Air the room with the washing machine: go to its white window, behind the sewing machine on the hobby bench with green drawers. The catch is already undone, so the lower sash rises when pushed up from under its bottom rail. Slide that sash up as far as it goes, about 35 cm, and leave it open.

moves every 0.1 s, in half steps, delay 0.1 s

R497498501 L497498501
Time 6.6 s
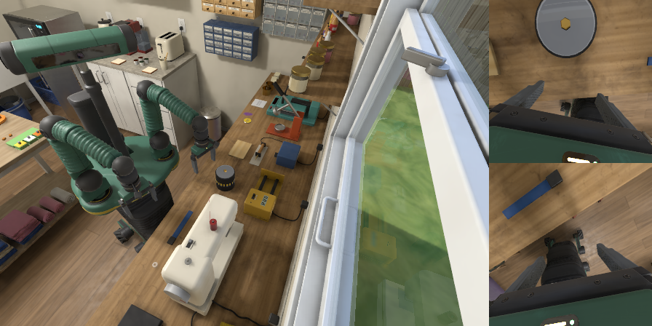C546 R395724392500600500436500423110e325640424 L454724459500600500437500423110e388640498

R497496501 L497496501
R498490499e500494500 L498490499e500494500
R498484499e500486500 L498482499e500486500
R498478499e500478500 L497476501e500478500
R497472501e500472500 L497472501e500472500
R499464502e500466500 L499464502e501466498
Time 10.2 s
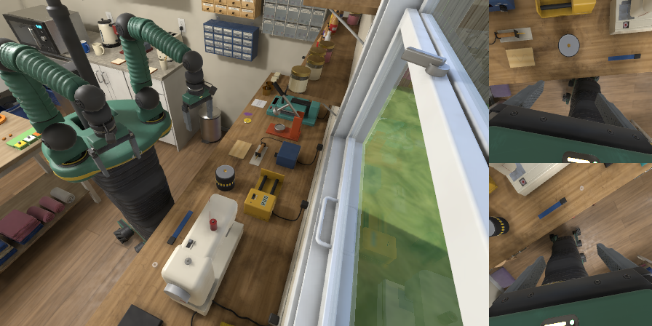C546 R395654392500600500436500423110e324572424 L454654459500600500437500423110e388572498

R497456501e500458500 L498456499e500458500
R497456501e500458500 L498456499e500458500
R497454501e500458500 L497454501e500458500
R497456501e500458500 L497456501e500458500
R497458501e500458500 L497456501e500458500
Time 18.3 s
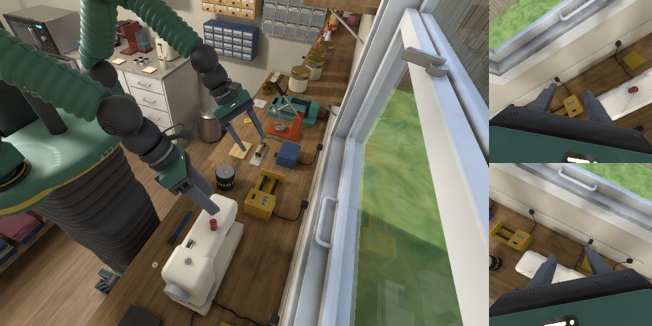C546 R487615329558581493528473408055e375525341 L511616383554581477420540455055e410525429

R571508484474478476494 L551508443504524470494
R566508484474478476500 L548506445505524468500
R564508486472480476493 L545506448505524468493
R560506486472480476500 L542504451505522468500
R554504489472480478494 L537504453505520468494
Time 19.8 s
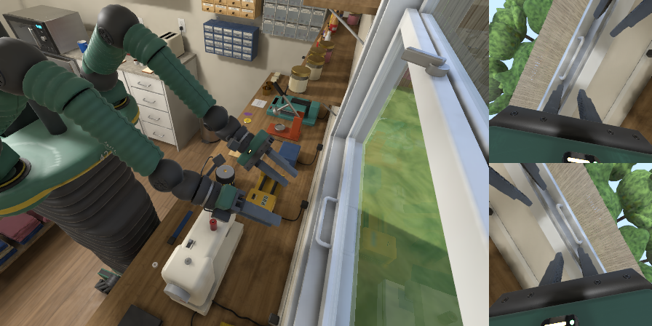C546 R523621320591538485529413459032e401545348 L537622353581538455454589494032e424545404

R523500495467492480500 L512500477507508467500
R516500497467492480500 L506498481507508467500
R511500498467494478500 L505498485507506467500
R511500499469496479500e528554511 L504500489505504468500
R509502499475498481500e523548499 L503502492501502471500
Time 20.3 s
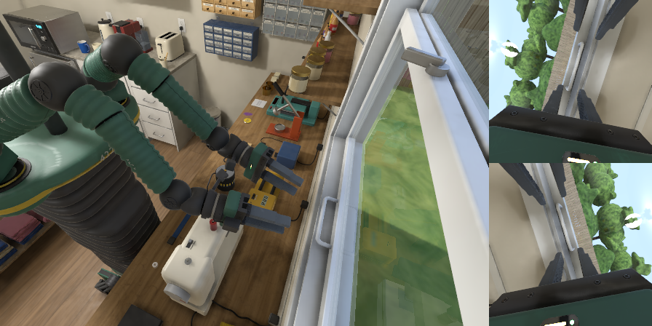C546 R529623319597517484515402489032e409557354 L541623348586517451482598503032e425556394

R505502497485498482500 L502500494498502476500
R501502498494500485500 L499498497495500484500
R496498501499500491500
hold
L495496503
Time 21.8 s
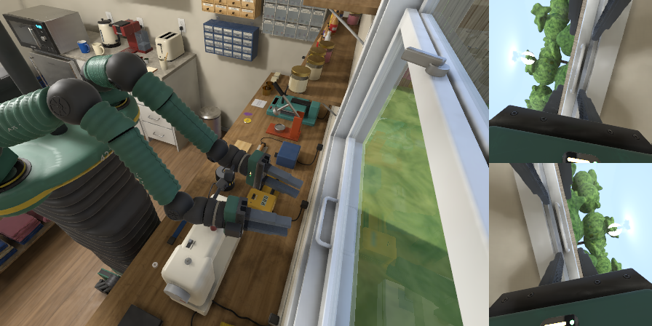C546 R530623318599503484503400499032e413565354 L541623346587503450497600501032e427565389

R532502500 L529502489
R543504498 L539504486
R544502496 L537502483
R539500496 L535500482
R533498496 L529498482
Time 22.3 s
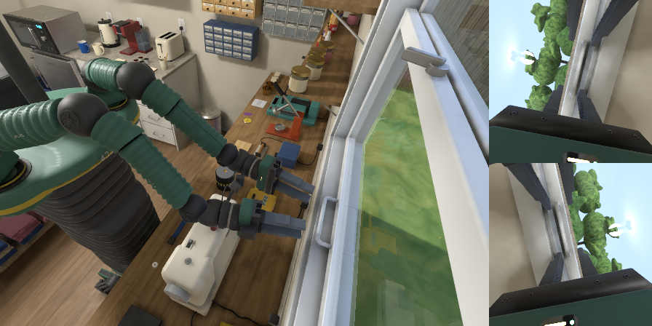C546 R540625318599503484503400499032e415572353 L550625343587503450497600501032e430571390

R528496497 L524496485
R527496496 L522496486
R527496496 L522498486
R525498496 L521498488
R522498497 L518496489
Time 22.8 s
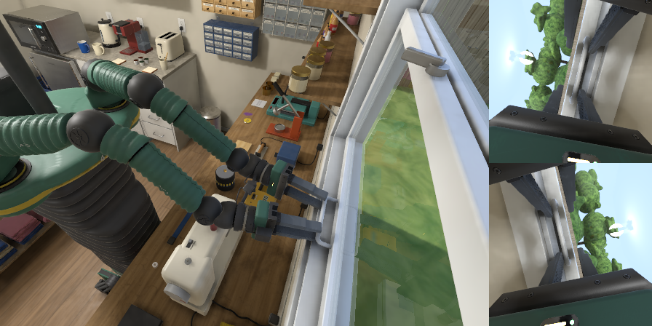C546 R549625316599503484503400499032e417580349 L557625339587503450497600501032e434579391

R517494499501498498468 L513494492500498500468
R506478500499498497500 L504478495499500497500
R496456501497500495500 L496462501497500495500
R493418502496500488500 L491440503496500492500
R491388503494500485500 L485408506496500488500
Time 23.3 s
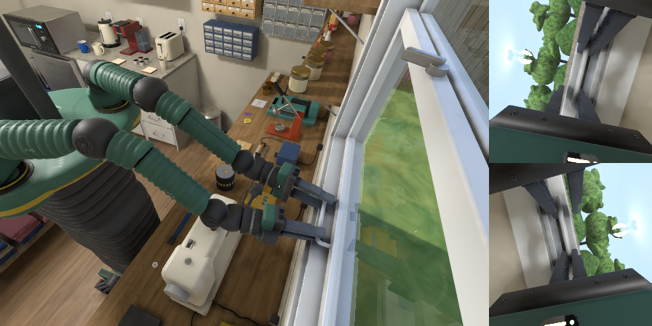C546 R552627316599506485506400498010e418583348 L561626337587505451495600502023e435581392

R489362502494500481500 L484368505493500483500
R488354504494500481500 L484354505493500483500
R488348504492500480500 L484338505492500480500
R488344504492500478500 L484334505492500480500
R486346504492498478500 L482336504492500480500
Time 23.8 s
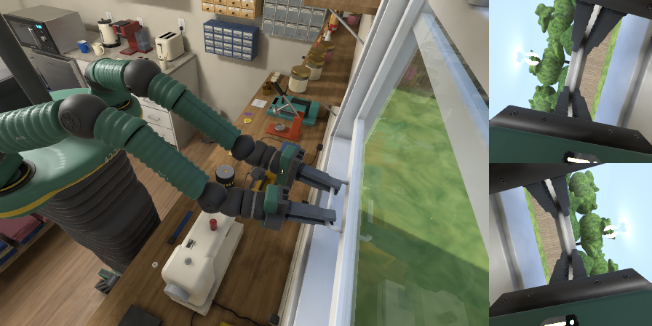C546 R552605316599499484499400501010e415569351 L561605337587499451501600500010e431569392

R485350506492498478500 L482340504491500478500
R485354506492500480500 L481346506491500478500
R484358505493500483500 L481348506492502480500
R483358507493500483500 L479350506492502480500
R481360506494500481500 L479350506492502480500
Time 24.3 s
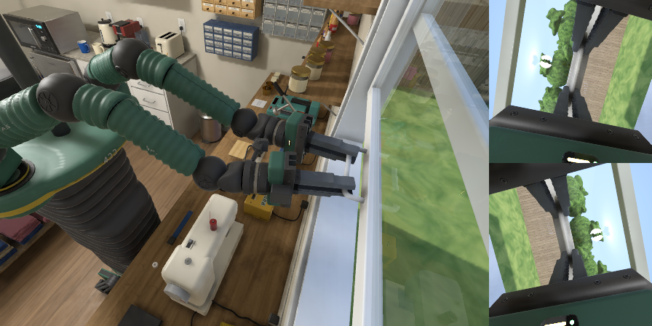C546 R552577316598490484490401504010e410559351 L561577337587490451509600497010e427558395

R483356507494498481500 L478352508492502480500
R480354508494498481500 L477352507492502480500
R480358508493500483500 L477356507492502480500
R478368508493500483500 L477364507493502483500
R478382508493500483500 L476380509492502485500
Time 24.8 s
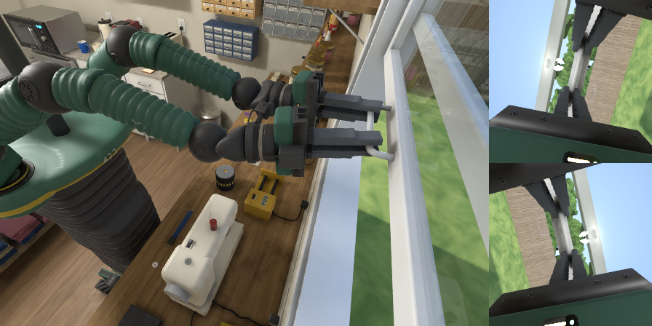C546 R552551316597482485483402507010e407554350 L560551337586481452518598493010e426552398

R478402509494498485500 L476398509494500485500
R478420509496498488500 L476418509494500487500
R478432509496500488500 L474428508
R478448509 L474446508495502490500
hold
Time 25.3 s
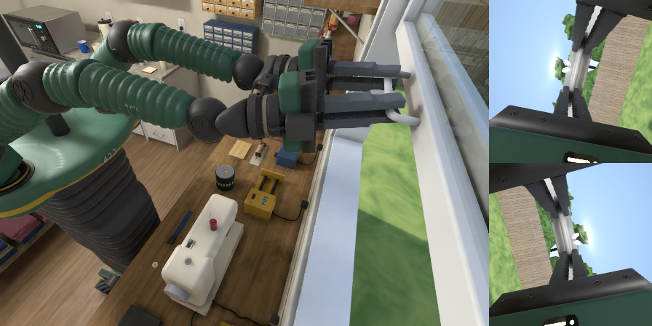C546 R552537316596476485478403509010e406553348 L560537337585477452522597492010e426550400

hold
L476464509
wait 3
R476474509498498493525 L473476510498500493525
hold
R476480509497500495500
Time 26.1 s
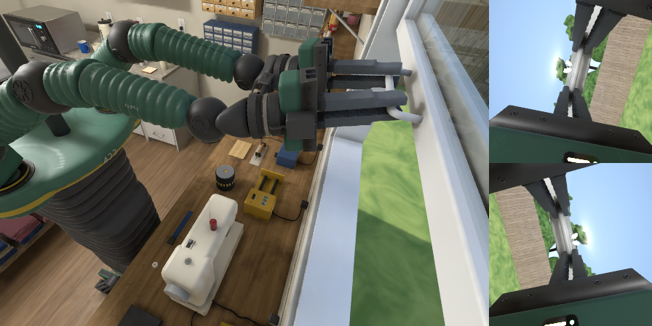C546 R552536316596475486476403509015e406552348 L560535337584474452524597491018e426550400

hold
R485502506 L485504506
R486508504 L487508506
R478516503500500500507 L482516511499500502506
R465522505 L471526518
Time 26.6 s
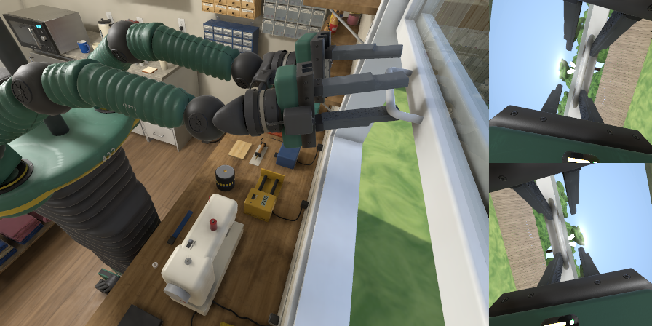C546 R550534317595473486474404510035e407554347 L559533338583472452527596490036e427551400

R444522511500500500523 L452536528501500503523
R422522514 L435536537e456450511
R409524514499500502532 L421532545502500501532
R402526515 L414534547
R404524514500500500536e442448508 L418534544501500503535
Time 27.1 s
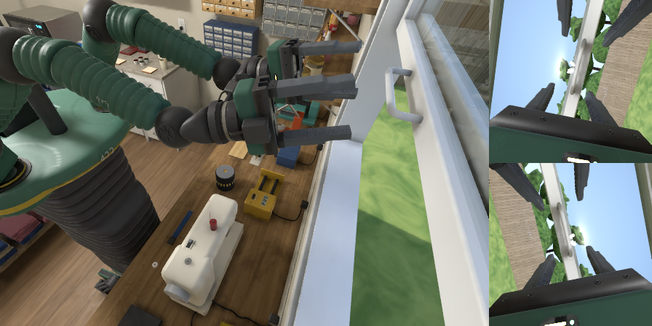C546 R537540318595472486474404510067e397540354 L548539345583472452527596489067e416539403

R416520512 L428530539
R436518508 L444524530
R458512507 L462520519
R477508505 L480516510
R491502501
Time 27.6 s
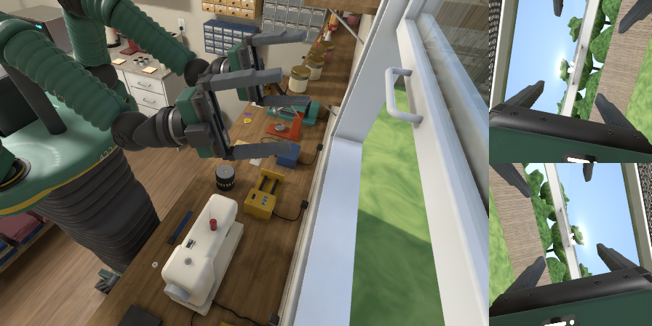C546 R515546322595472486474404510110e384530355 L528545356583472452526596489110e404529409

hold
hold
hold
hold
hold
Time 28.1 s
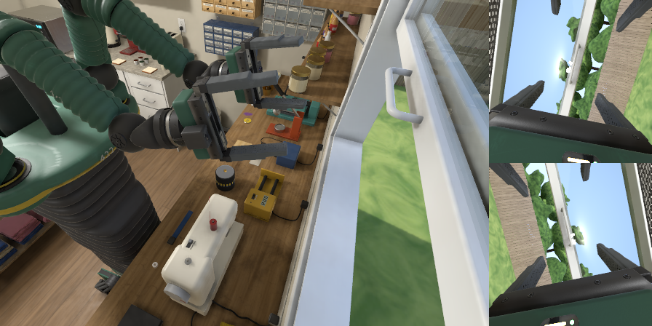C546 R515547322595473486474404510110e383529355 L528547356583473452526596490110e404529409

R495494503 L495494503
R495494503 L496494501
L496496501
L496496501
hold
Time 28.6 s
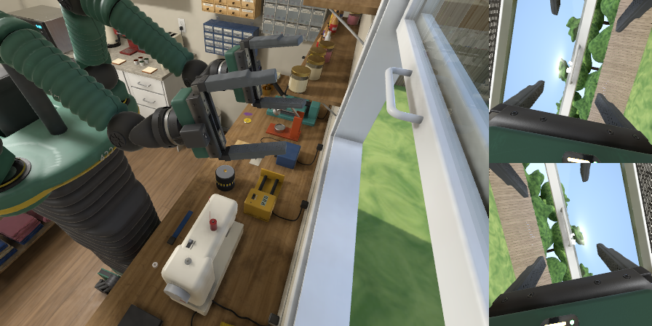C546 R514547322595473486474404510110e383529355 L527547356583473452526596490110e404529409

hold
hold
hold
hold
hold
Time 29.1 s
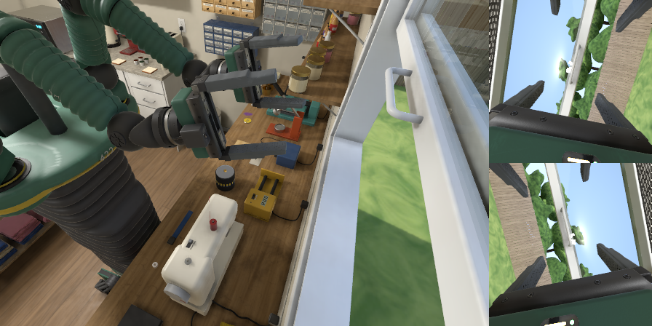C546 R514547322595473486474404510110e383529355 L527546356583473452526596490110e404529410

done
